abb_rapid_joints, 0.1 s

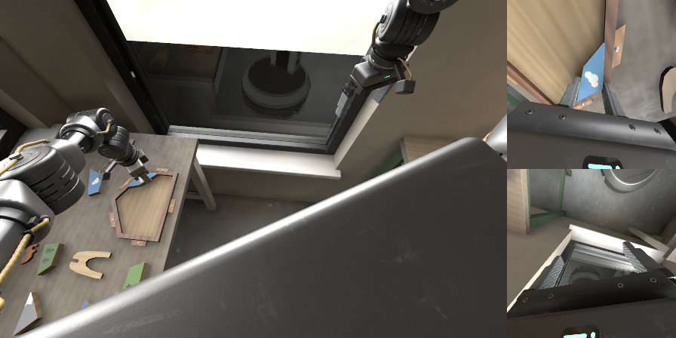R joints -39 123 21 125 -57 8 144, 390 -450 327, 0 0 -100, 0 100 0, 110. L joints 63 2 -91 21 -64 -8 33, 610 183 27, 0 0 -100, 96 27 0, 41. Torso joints 851. Base. Camera 109 -26 778, 43 -19 -88, -40 -92 0
T_ROB_R: MoveAbsJ [-39.4,122.7,20.6,124.7,-57.1,7.8,143.9], vmax, fine, tool0;
T_ROB_R: g_MoveTo 110.0;
T_ROB_L: MoveAbsJ [63.3,1.9,-90.9,21.4,-64.3,-7.7,33.4], vmax, fine, tool0;
T_ROB_L: g_MoveTo 40.9;
Set_torso [851.4];
Set_base [0.0,0.0,0.0];

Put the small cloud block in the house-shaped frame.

T_ROB_L: MoveAbsJ [63.3,1.8,-91.0,21.3,-64.3,-7.7,33.4], vmax, fine, tool0;
T_ROB_L: g_MoveTo 54.0;
